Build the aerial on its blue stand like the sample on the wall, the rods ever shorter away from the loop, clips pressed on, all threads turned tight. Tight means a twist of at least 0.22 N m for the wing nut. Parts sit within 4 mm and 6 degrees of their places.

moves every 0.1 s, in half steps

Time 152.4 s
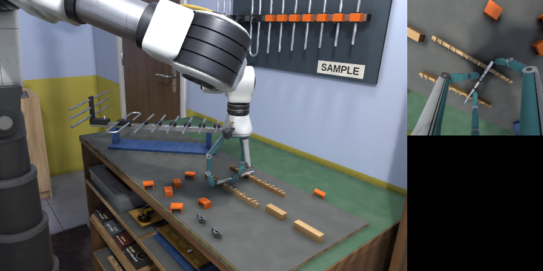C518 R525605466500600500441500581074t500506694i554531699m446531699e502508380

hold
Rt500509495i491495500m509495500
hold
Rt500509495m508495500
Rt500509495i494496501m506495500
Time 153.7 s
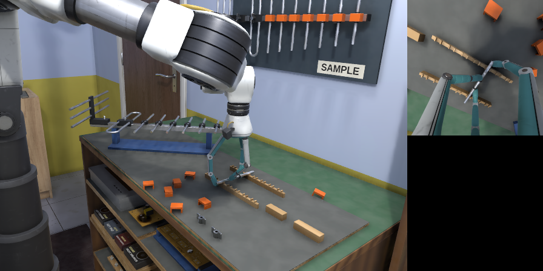C518 R525605466500600500441500581066t500515689i545527700m456526700e502508380

R499454509500496500500
R505438539500486500500
R507438572498474501500
R514444602498464501500e523482590
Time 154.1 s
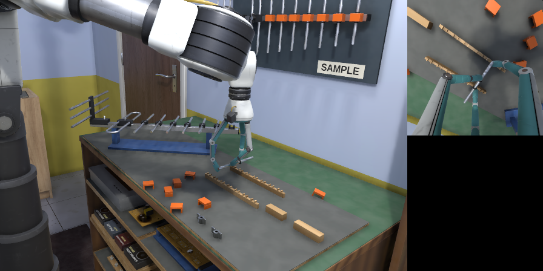C518 R526596472500600500435500576066t500515689i545527700m456526700e504506384

R515450614500460500500
R516454616500458500500
R516456616499456498500
R516456618499456498500
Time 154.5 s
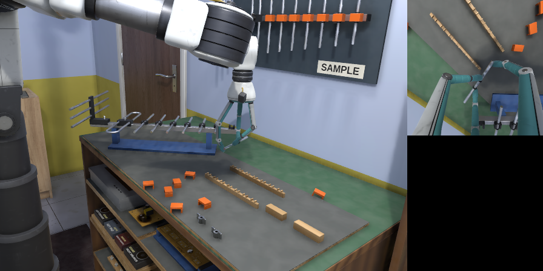C518 R529588492499600500418500557066t500515689i545527700m456526700e507503404

R516456618501456497500
R516458618502458499500
R516462616502458499500
R515472614500458500500
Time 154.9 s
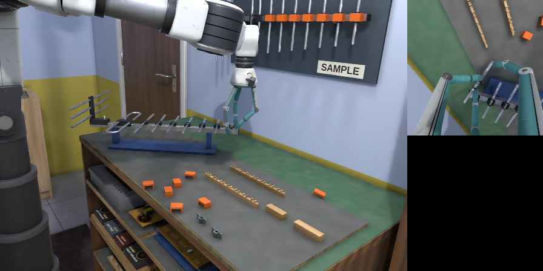C518 R533579516499600500405499530066t500515689i545527700m456526700e505500426

R515484608501460497500
R510500584501470497500
R506510554501480497500
R501512525
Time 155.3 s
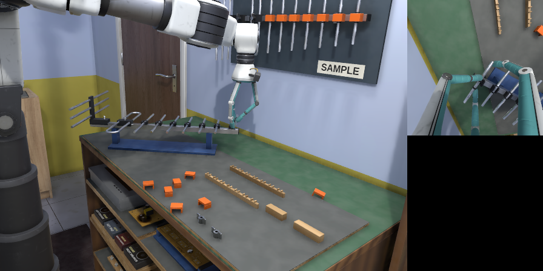C518 R535579530499600499401499512066t500515689i545527700m456526700e499498445

hold
R498504501501498497500
hold
hold
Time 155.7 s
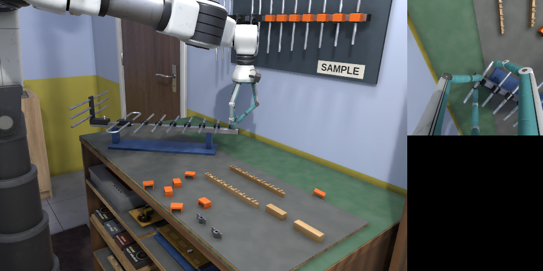C518 R536580531500600500401500511066t500515689i545527700m456526700e498498446

hold
hold
R487508501
R477516502500498500500
R475522503e499504503
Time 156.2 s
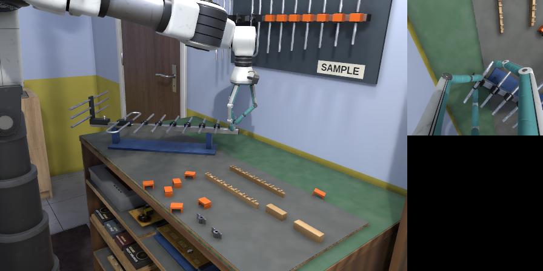C518 R534582531500600500401500510066t500515689i545527700m456526700e498499446

R479522502
R487522501
R492520501
R496514501
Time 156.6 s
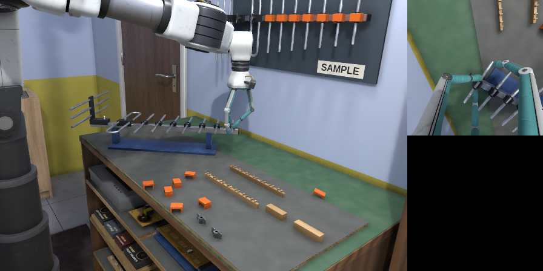C518 R532585531500600500401500510066t500515689i545527700m456526700e498500446

hold
R497502499
hold
hold
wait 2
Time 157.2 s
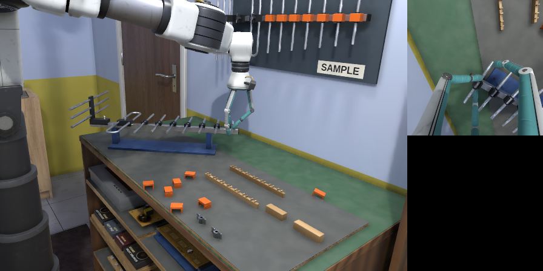C518 R532586531500600500401500510066t500515689i545527700m456526700e498501446

Rt500491504
hold
R497502499500500500500t500491504
Rt500491504i499497499
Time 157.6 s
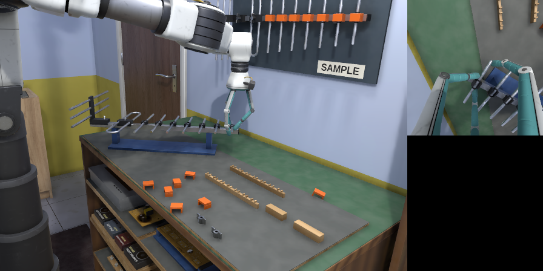C518 R531586531500600500400500510058t500506693i545523700m456524699e498501446

Rt500491504i499498500
Rt500490504
hold
hold
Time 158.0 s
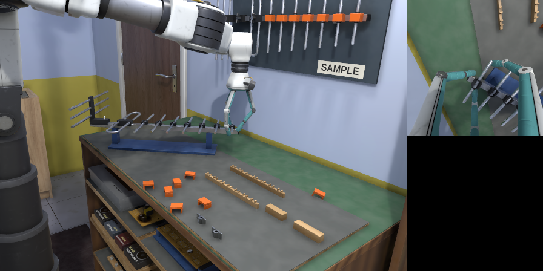C518 R531586531500600500400500510058t500495698i545524700m456523699e498501446

hold
R494500500
R485496500
R483478500
R487456501t500497502
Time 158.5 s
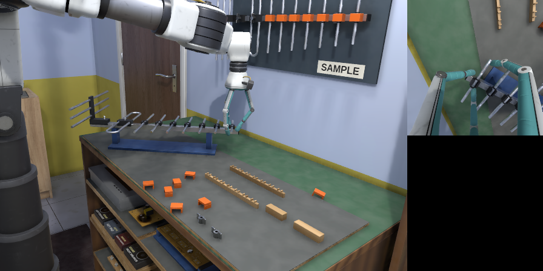C518 R530585531500600500401500510055t500494698i544522700m458519699e499501445

R492448501
R494454500t500499502
R494474500t500501500
Rt500502500
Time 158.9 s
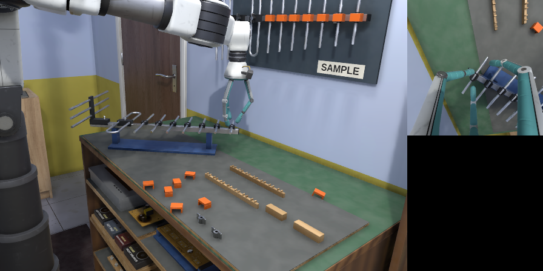C518 R529577532500600500401500510055t500492700i544521700m459517699e500497444

hold
hold
hold
R496498501
hold
